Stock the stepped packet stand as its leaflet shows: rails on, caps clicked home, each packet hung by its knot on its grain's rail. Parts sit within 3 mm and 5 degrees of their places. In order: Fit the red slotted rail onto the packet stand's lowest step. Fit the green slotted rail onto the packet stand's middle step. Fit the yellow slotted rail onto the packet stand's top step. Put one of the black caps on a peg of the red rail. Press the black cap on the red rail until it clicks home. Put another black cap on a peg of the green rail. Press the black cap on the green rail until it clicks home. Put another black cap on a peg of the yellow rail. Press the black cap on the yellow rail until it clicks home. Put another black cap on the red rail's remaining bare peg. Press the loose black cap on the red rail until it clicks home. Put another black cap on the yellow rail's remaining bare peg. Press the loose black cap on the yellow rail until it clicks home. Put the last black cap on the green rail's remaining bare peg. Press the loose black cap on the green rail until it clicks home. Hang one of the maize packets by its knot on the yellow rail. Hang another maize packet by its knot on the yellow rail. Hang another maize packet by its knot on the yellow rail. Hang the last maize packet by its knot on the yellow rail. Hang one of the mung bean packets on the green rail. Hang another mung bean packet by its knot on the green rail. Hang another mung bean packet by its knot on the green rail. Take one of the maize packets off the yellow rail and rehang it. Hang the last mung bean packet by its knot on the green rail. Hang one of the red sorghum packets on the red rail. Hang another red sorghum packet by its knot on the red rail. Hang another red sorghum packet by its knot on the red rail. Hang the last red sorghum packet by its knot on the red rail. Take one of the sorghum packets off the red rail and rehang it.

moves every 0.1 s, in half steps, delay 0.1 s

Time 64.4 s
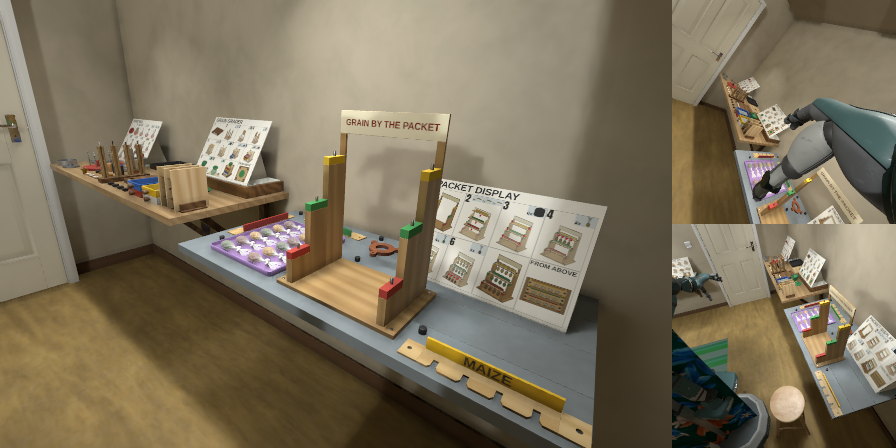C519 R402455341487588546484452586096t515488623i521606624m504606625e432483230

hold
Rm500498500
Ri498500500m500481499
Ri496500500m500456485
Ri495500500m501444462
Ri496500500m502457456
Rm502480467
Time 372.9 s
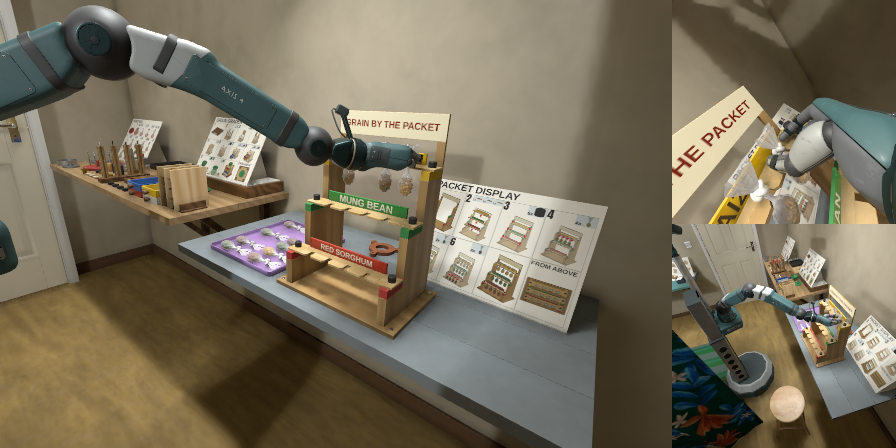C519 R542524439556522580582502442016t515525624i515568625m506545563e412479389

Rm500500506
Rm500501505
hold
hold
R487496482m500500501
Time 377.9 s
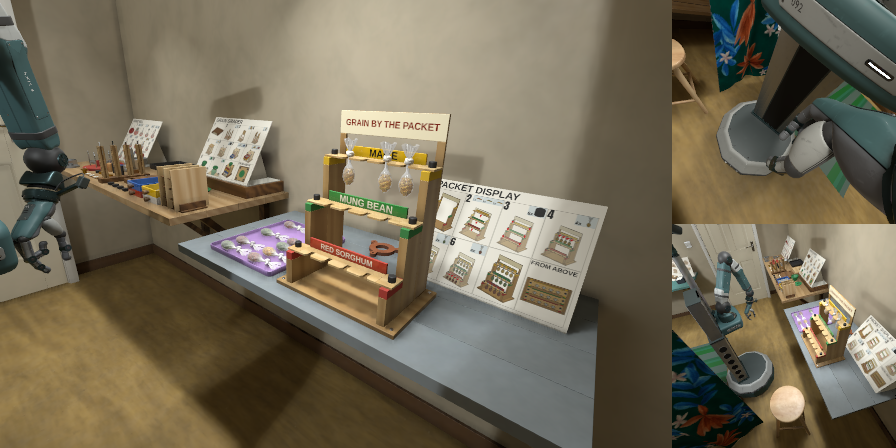C519 R341587420523597512480516403019t515523624i515571625m506544574e335449413

R463518474479456510500
R477512480484470507500
R492506491493484504500
R500502497
hold
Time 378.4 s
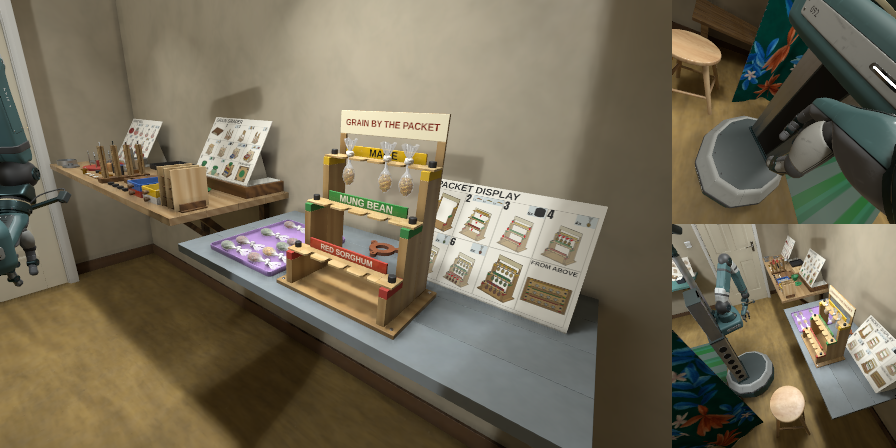C519 R331592414512599501516499401019t515523624i515571625m506544574e324455419

hold
R501500501500500500500
B504500496
B512500488
B521500479
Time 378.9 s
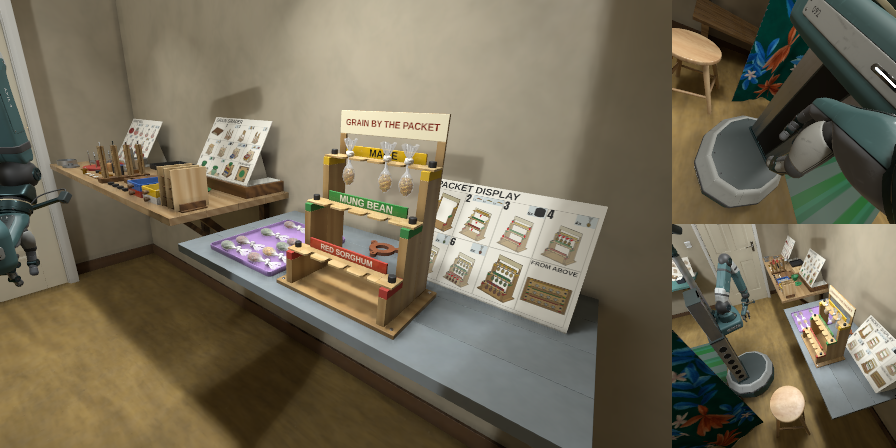C519 R332592414512599501516500401019t515523624i515571625m506544574e325455420

B530499472
B538499464
B545498458
B551498451
B556497446
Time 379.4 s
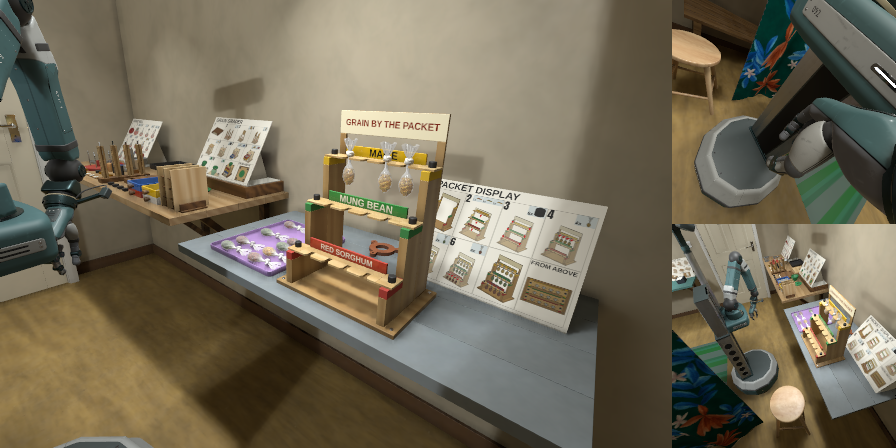C519 R347592430512599500504500400019t515523624i515571625m506544574e340455436

B561497440
B565496437
R503500500 B568496434
B569496433
R501500499500500500500 B570496432
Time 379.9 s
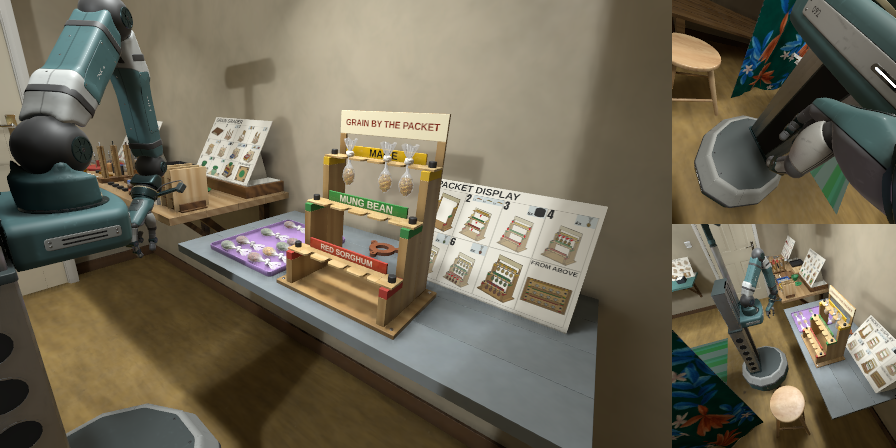C519 R380592455511599497480499402019t515523624i515571625m506544574e376455463

B569496433
B567496435
B563496437
B559496441
B554497448
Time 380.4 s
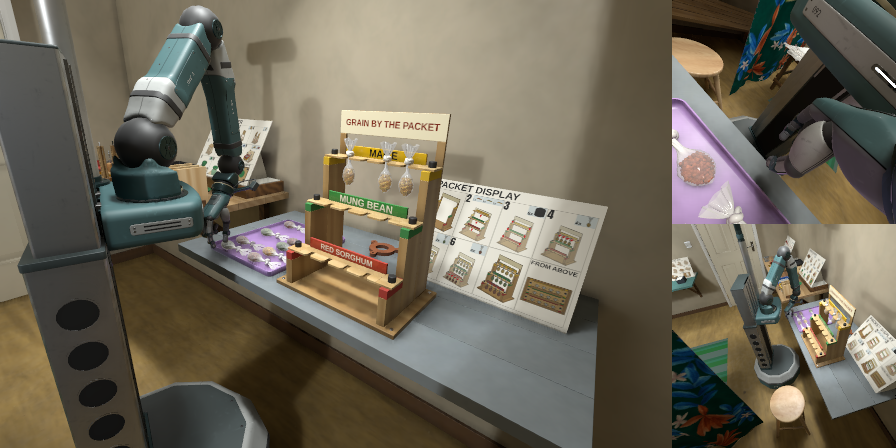C519 R423592473510599494456499410019t515523624i515571625m506544574e420455481

B549497455
B542498460
B534498468
B526499475
B518499484
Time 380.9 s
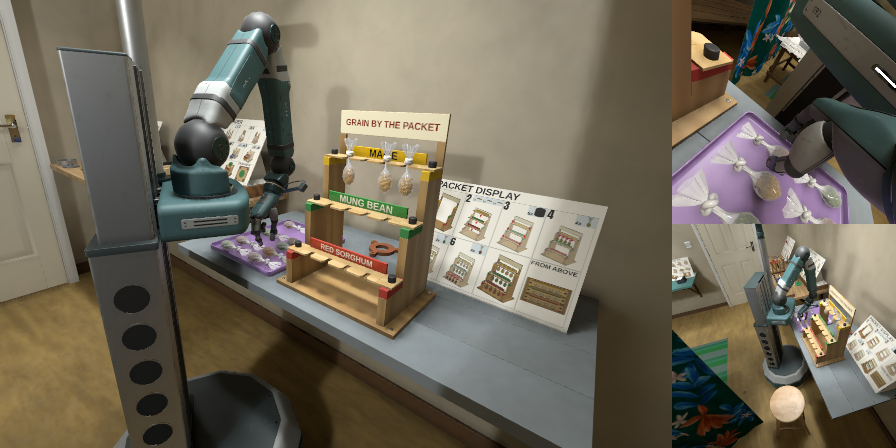C519 R454592479509599493441499419019t515523624i515571625m506544574e452455487

B509499492
hold
R497498500
hold
hold
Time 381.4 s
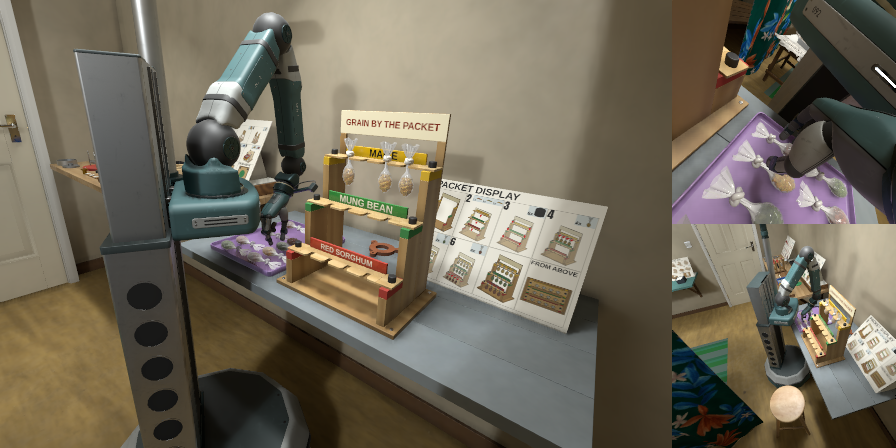C519 R459592479509599493439499421019t515523624i515571625m506544574e458455488

hold
hold
hold
R500502500 B500500500
R507514501501502501500t500502500i500498500
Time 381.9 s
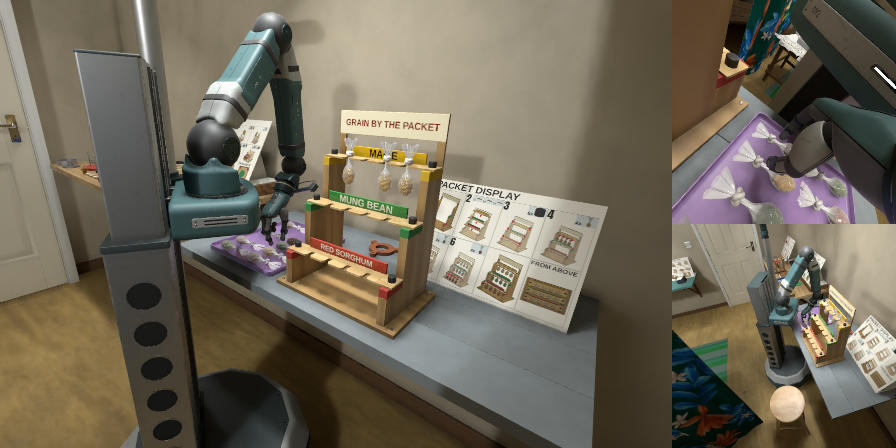C519 R459592479509599492439499421019t515523624i515571625m506544574e458455488

R511528503t501506499i501494499m500500498
R516542504500504503500t500501500i500498500m499500500
R516550504500504503500t500505499i500495499m500500498
R510544501501502501500t500502501i499498501m500500501
R503532500t500502501m500500501
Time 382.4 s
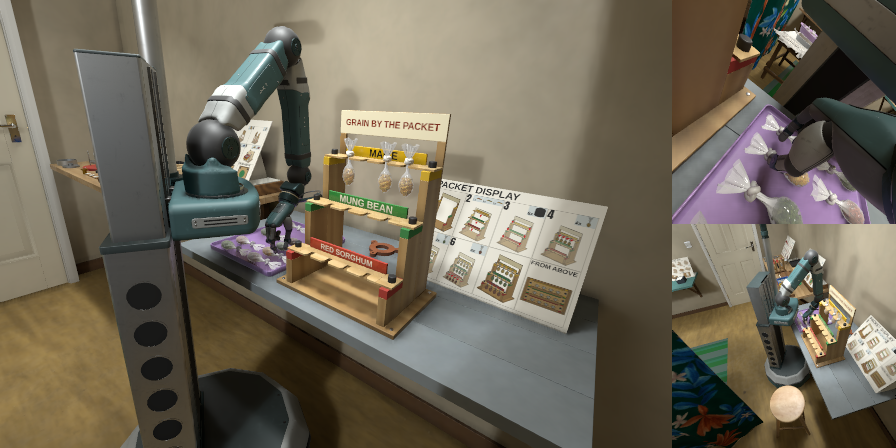C519 R462600480506599492437498422014t515527624i516567625m506543573e465462493

R499516499t500502501i500497501
R500506500t500504500i501494500
Rt500505500i501493500
Rt500502499i500497499
Rt500506498i500493497m500500499
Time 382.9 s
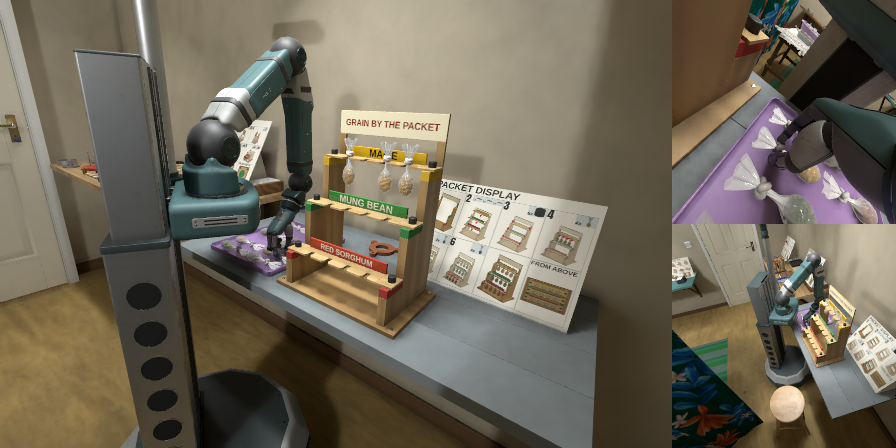C519 R463605480506600493437499422009t515530625i516563626m506543574e467466496

Rt501510497i501490496m500500497
R500496500
R500480500m500500497
R501462501501502499500m500500497
R508444509504510490500m500500497
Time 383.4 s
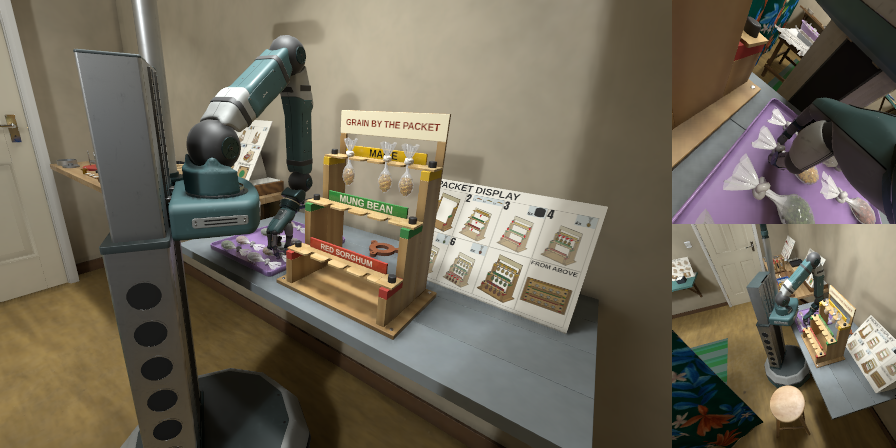C519 R463603480507600493437499422008t515530624i515562625m506544571e466465495

R517434517507520479500
R525444528511532469500i501492498m500500497
R534460537514542463500
R541472544517548463500
R544480547519550465500m500500497
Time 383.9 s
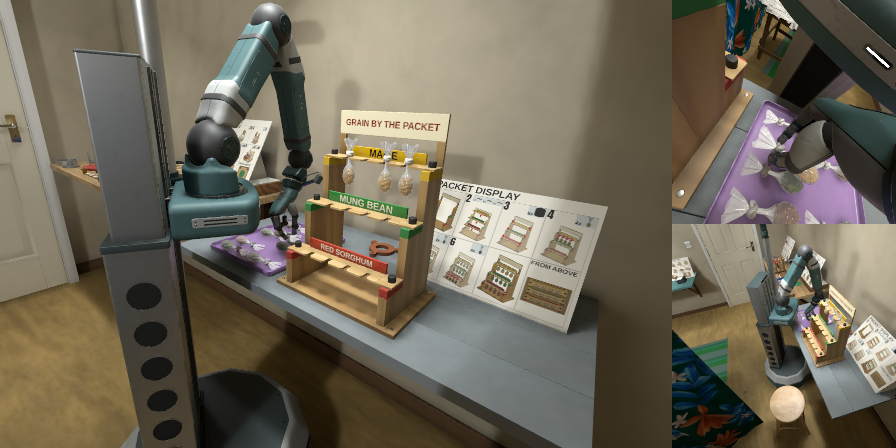C519 R469589486528596497423521440008t515530624i515562625m506544567e458450481

R544486547521552468500
R545490548523552469500
R548490548524554473500m500501498
R549490547526554475500
R548490546528554478500
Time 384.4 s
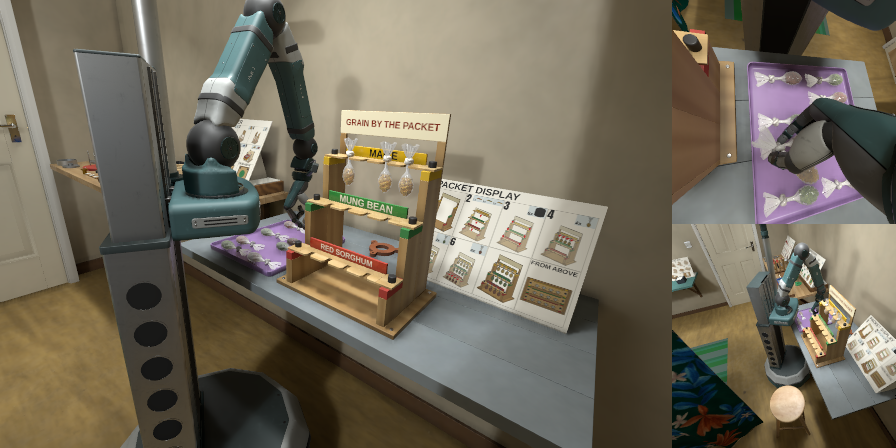C519 R483584499554584494416553489008t515530624i515562625m506544564e456447476

R546488544530554479500
R542488543528550483500
R538490538527544487500
R528494528521532490500
R517496520516522493500
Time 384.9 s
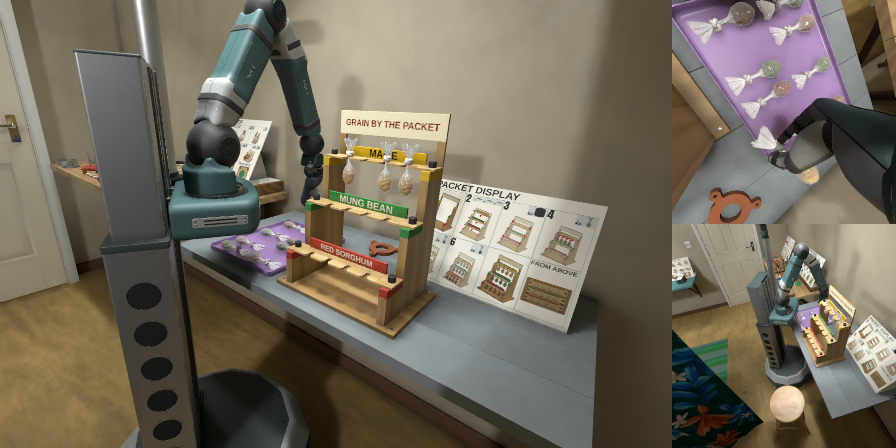C519 R495581510563577485434562542009t515530624i515562625m506545563e457446474

R508496511
hold
R500500500501500499500
hold
hold
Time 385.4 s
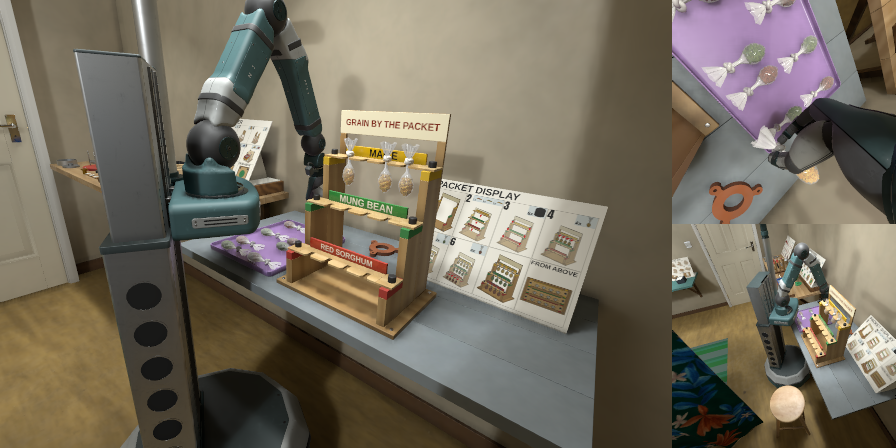C519 R498581513563576485440560553009t515530624i515562625m506545563e457446474

hold
B494500503
B483500508
B470500512
B459500515
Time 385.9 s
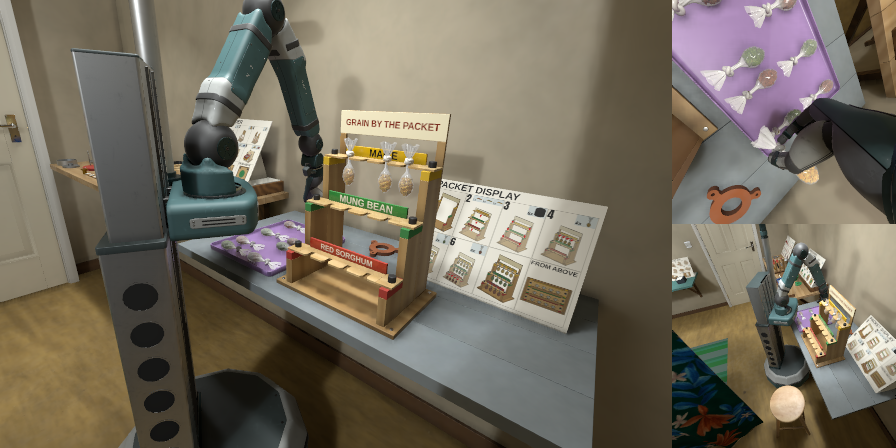C519 R494581513563576486440560552009t515530624i515562625m506545563e453446473

B451499519
B444499523
B439499525
B436499527
B436499528
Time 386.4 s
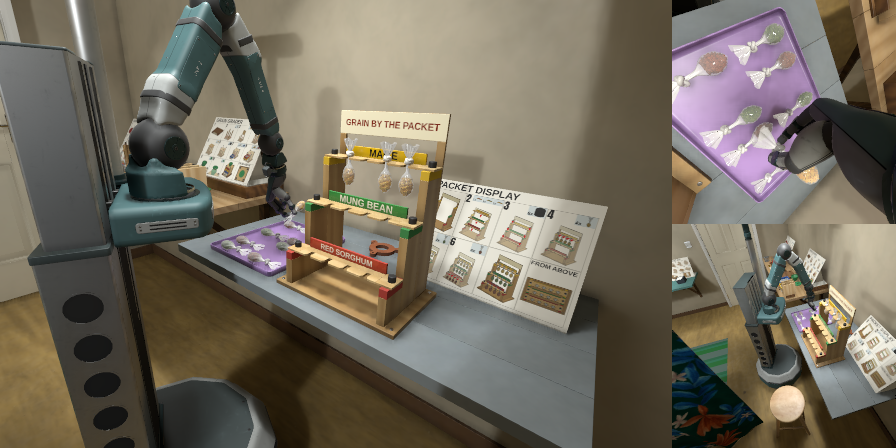C519 R462581508565576491436560547009t515530624i515562625m506545563e425446465

B439499527
R500500500 B445499525
B452499522
B461499517
B471500512
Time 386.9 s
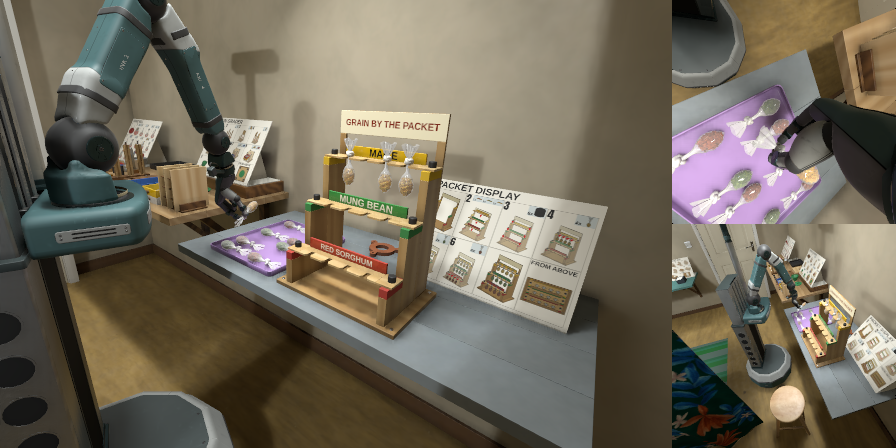C519 R426580499565576497432561541009t515530624i515562625m506545563e393446452

B484500506
hold
hold
hold
hold
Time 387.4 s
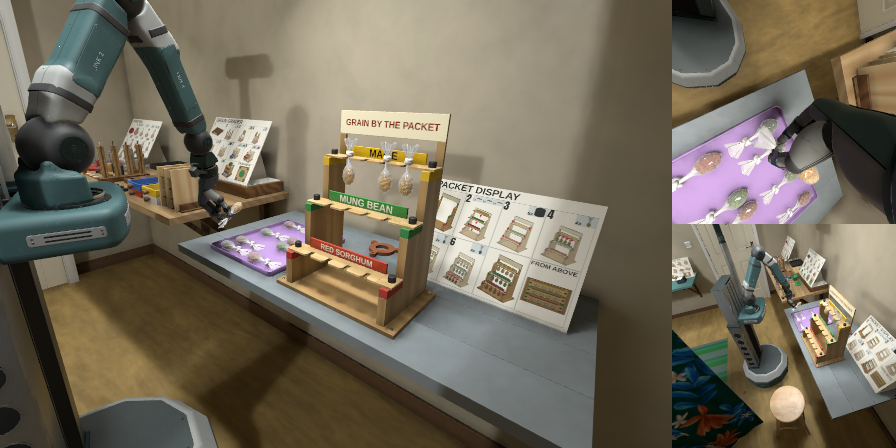C519 R417581496565576499431560539009t515530624i515562625m506545563e385446449

hold
hold
hold
hold
R508492500506508500500
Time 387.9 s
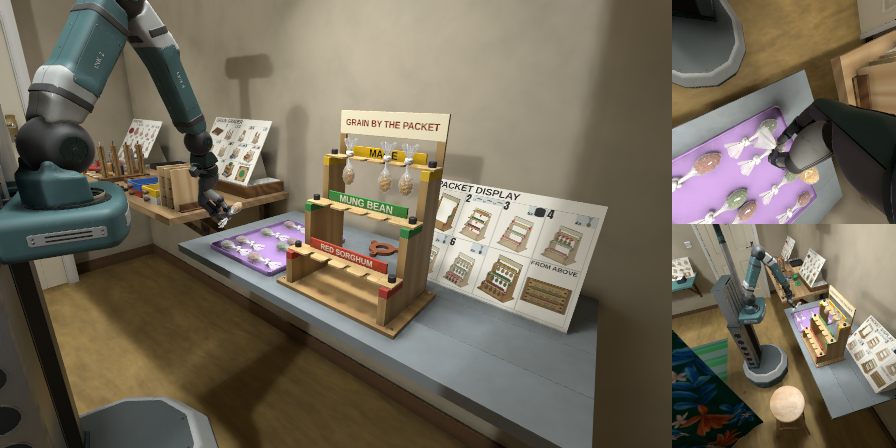C519 R417581496565576499431560539009t515530624i515562625m506545563e385446449

R518482502511518500500
R530468499518530499500
R542458497527542499500
R551450495533548499500
R555446493535550499500
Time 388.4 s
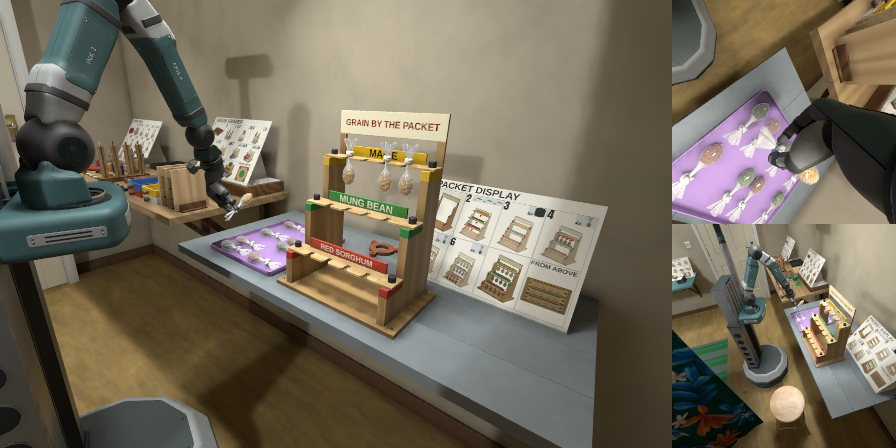C519 R424573496565576494445552566009t515530624i515562625m506545563e385443442

R557444489538552499500
R558444485540552500500
R561444482538550502500
R561444479538548502500
R562444478541548502500
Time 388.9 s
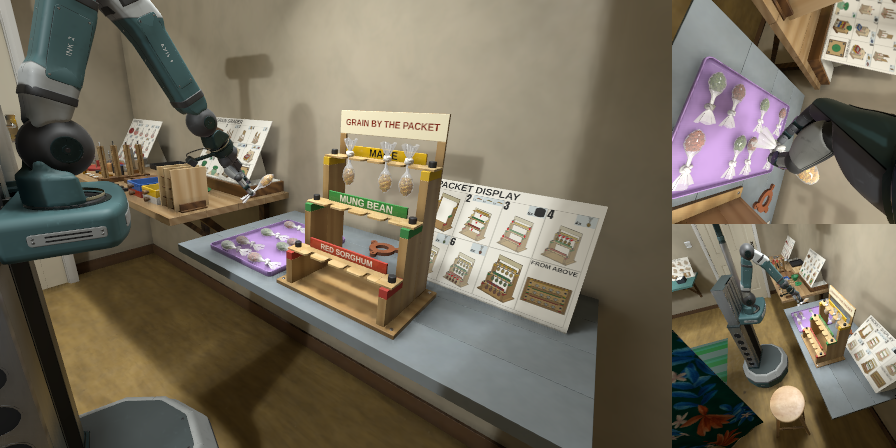C519 R439558493560579491486522597009t515530624i515562625m506545563e382438429

R562446475542548503500
R562448475542546503500
R564446473542544503500
R565446472542544506500
R565448469544544507500
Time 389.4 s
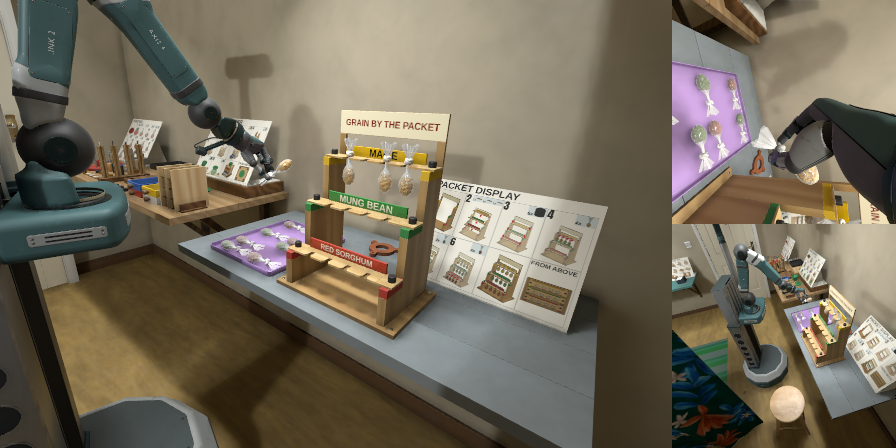C519 R455543487555584499530482594009t515530624i515562625m506545563e378436420

R565450469547542507500
R565452466548542509500
R562456464547540510500
R562458461549538510500
R561462457549538510500
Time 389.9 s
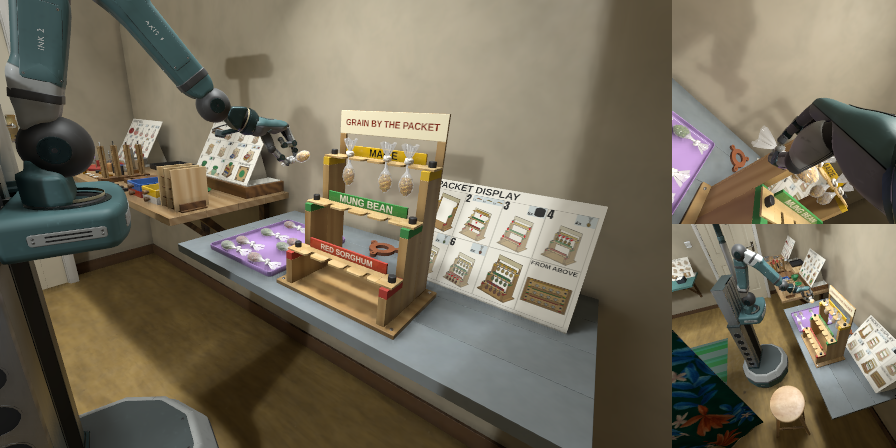C519 R472530479549585517564451559009t515530624i515562625m506545563e377436417

R558468454552536510500
R554472449554536509500
R553476445554534509500
R551482444557532509500
R548488444558530507500
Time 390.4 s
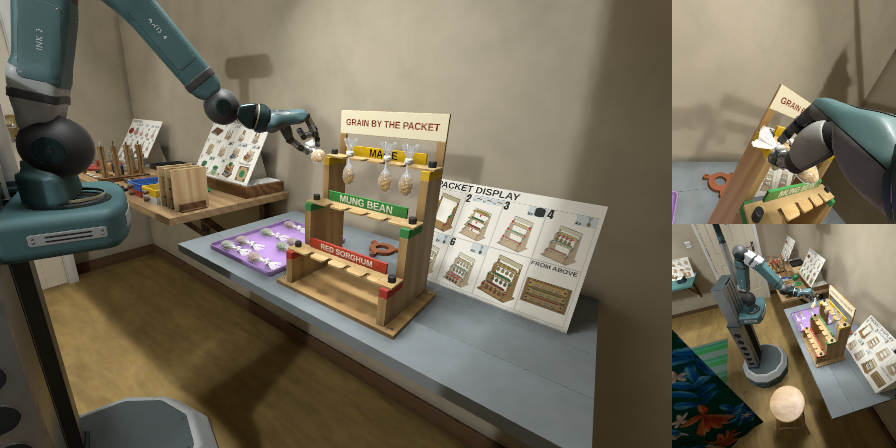C519 R486521467551575542581441506009t515530624i515562625m506545563e380436416

R546494444559528506500
R546498447562526506500
R546504452564522505500
R547508459564520505500
R550514465565516506500
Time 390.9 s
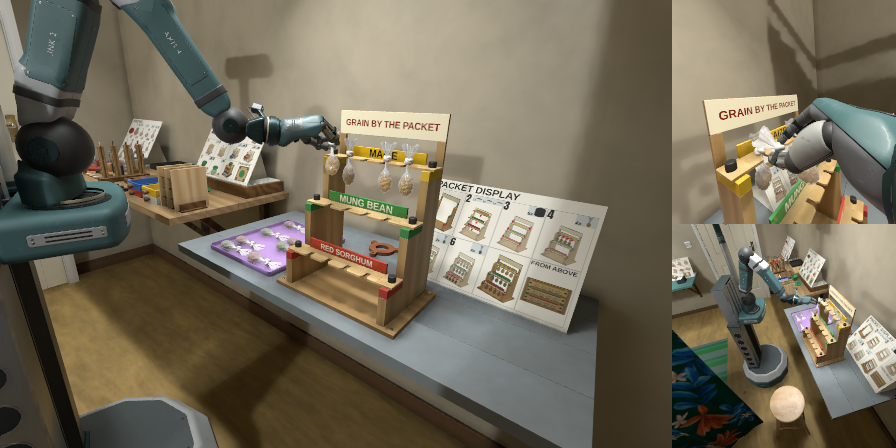C519 R499519455560545565579458456009t515530624i515562625m506545563e391439417

R551518469566514505500
R547520473562510503500
R543522478557508503500
R531520483542504503500
R521516487528502503500
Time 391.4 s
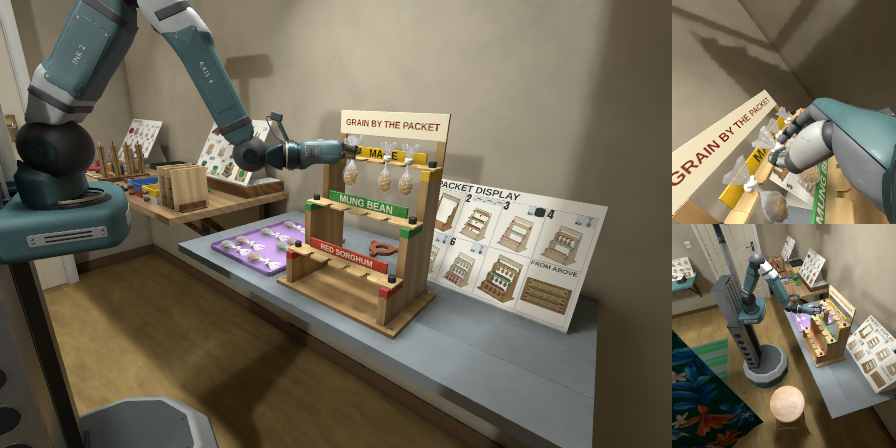C519 R511522449566507575575494434009t515530624i515562625m506545563e410447420

R510506493516502502500
hold
hold
hold
R508500509497500497500
R518500518494498494500
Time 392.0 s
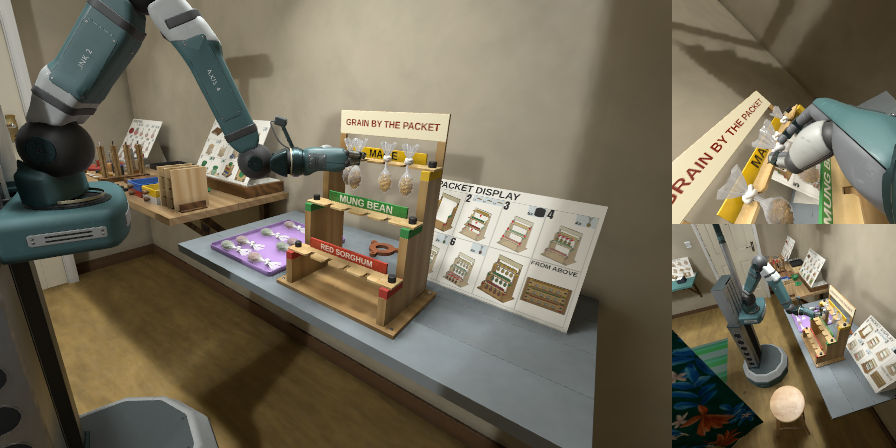C519 R513523448567500574574501433009t515530624i515562625m506545563e414449420

R521502524494496494500
R520502526
R518500524500496500500
R517500520t500507498i501493498
R513504513500498500500t500502499i500498499
